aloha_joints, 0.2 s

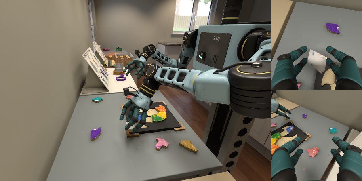R joints -15 34 21 134 68 -72 65, 447 -245 161, 63 53 -57, 64 -76 0, 79, tips 19 -48 131, 19 48 131, -19 48 131, -19 -48 131. L joints 78 39 -95 111 -137 83 1, 523 140 77, 52 15 -84, 23 -97 -4, 48, tips 19 32 131, 19 -32 131, -19 -33 131, -19 33 131. Torso joints 728. Base. Camera 579 593 422, -17 -90 -41, -98 18 1
[1.356, 0.680, -1.664, 1.941, -2.395, 1.446, 0.019, 0.43, 0.019, 0.032, 0.131, 0.019, -0.032, 0.131, -0.019, -0.033, 0.131, -0.019, 0.033, 0.131, -0.257, 0.588, 0.365, 2.340, 1.194, -1.250, 1.129, 0.71, 0.019, -0.048, 0.131, 0.019, 0.048, 0.131, -0.019, 0.048, 0.131, -0.019, -0.048, 0.131, 0.728, 0.000, 0.000, 0.000]

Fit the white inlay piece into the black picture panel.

[1.371, 0.766, -1.688, 2.043, -2.364, 1.253, -0.269, 0.43, 0.019, 0.033, 0.131, 0.019, -0.032, 0.131, -0.019, -0.028, 0.131, -0.019, 0.027, 0.130, -0.257, 0.588, 0.364, 2.340, 1.192, -1.250, 1.130, 0.71, 0.019, -0.048, 0.131, 0.019, 0.048, 0.131, -0.019, 0.048, 0.131, -0.019, -0.048, 0.131, 0.728, 0.000, 0.000, 0.000]
